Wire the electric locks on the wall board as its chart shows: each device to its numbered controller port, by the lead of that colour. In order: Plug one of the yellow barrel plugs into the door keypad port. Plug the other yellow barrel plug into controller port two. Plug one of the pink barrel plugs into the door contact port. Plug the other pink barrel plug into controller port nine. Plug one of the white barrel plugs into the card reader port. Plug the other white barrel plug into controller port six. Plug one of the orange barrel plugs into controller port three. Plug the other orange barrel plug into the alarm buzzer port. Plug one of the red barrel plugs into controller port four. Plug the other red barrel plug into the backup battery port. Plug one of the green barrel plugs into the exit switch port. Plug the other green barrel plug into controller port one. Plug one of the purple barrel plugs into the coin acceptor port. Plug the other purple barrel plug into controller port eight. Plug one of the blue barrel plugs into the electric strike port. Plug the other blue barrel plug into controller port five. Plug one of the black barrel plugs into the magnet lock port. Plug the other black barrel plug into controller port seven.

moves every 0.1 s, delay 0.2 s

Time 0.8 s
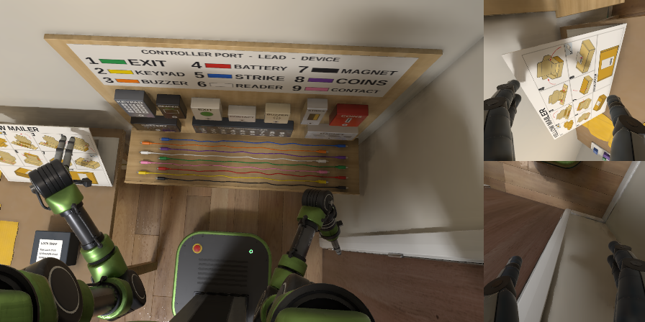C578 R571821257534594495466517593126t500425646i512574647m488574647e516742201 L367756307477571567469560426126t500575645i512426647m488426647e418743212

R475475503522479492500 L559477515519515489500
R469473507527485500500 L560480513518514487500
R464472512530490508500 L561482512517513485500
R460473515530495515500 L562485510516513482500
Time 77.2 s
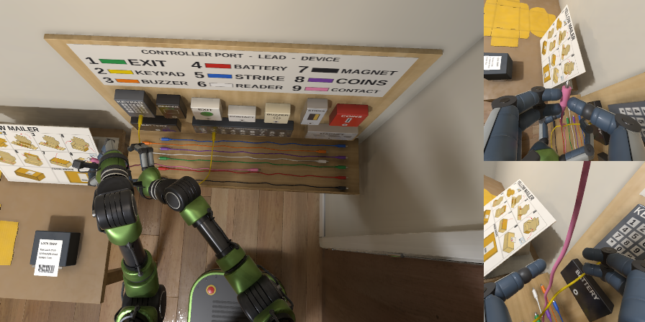C578 R412754311436517575551436558048t500467630i512532631m488532631e509741211 L401727299443576532528482594006t500512629i512489630m488490630e431752207

R523493498514502485500 L499516499494509480500
R523492498513503485500 L501518499494509481500t500497498m500501500
R521487498512504485500 L506522499493509482500
R520482498510505486500 L509525499492508484500
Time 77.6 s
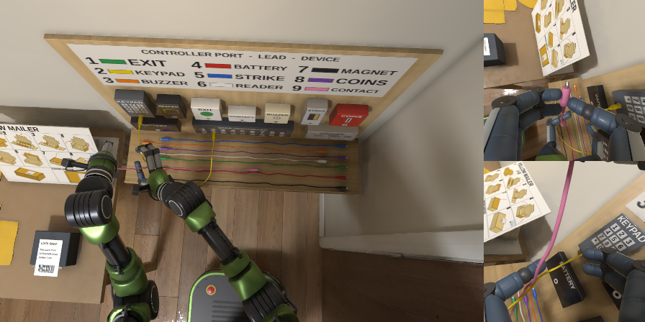C578 R419752311441516579540420545048t500467630i512532631m488532631e511744207 L401732299465588531534480592006t500512629i512489630m488490630e425751208

R517477498509506487500 L512527500491508485500
R516475499508506487500 L513528500491508486500
R516475499508506487500 L513529500491509486500
R516474499508507487500 L513529500491509486500
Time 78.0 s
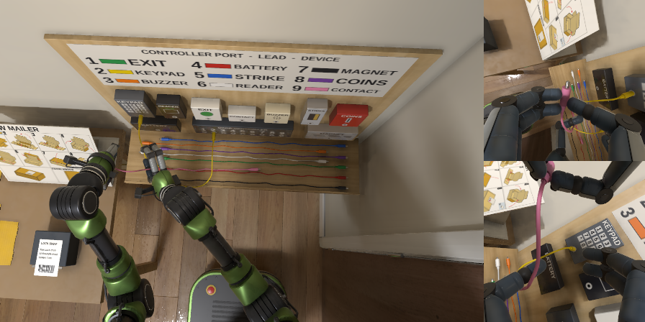C578 R426746310448515584528410533048t500467630i512532631m488532631e512745204 L404741299486596525539482590006t500512628i512489630m488490630e422750209

R515475499507507487500 L513529500491508486500
R514475499507506488500 L513529500491508486500
R511482499505505491500 L513529500491508486500
L512527500491508487500
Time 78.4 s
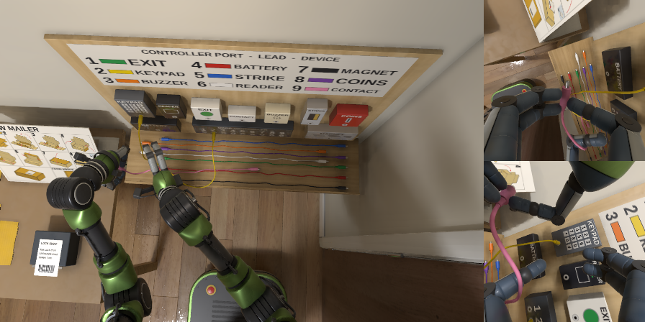C578 R431737311457514589514404522048t500467630i512532631m488532631e510745204 L409753299506599514546485588006t500512628i512489630m488490630e420750209

L509519500494506491500
L506509500497503495500
L503502499
hold
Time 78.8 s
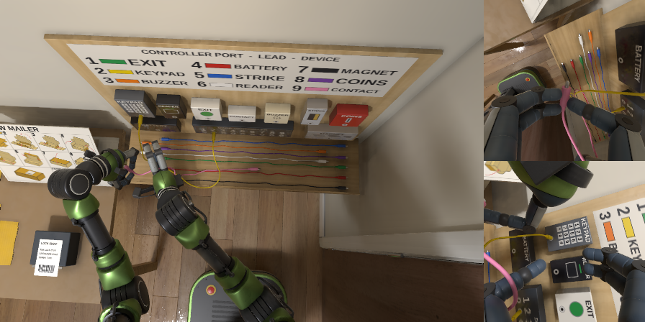C578 R433735311460514591510402520048t500467630i512532631m488532631e510745204 L413760300518598505550486585006t500512628i512489630m488490630e419749210

hold
hold
hold
Rt500500499
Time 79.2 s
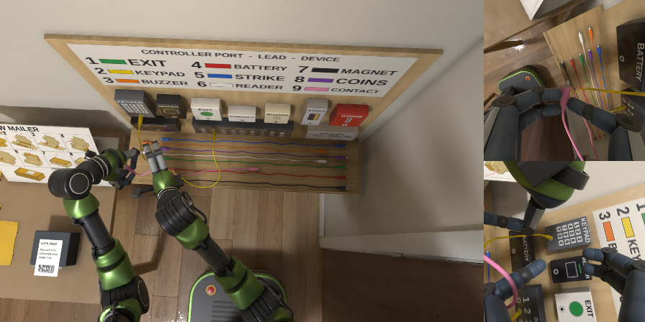C578 R433735311460514591510402520048t500467630i512532631m488532631e510745204 L413761300519598505550486585006t500512628i512489630m488490630e418749210

hold
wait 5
Rt500501501 Lt500499500i500501500
Lt500501500i500501500m500501500
Lt500502500i500499500m500498500
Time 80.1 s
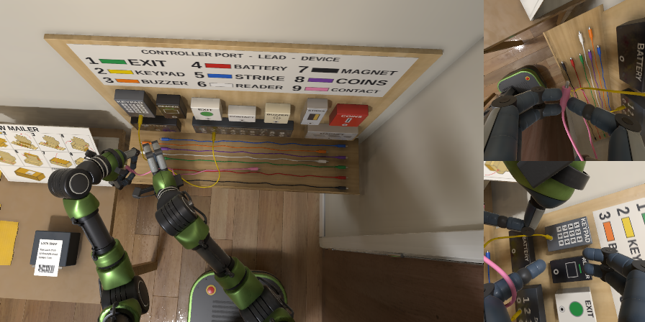C578 R433735311460514591510402520048t500467629i512532631m488532631e510745204 L413761300519598505550486585006t500512628i512489630m488490630e418749210

Lt500503499i500497499m500496500
Lt500504500i500495500m500493500
Rt500499500 Lt500509501i500490500m500489500
Lt500508501
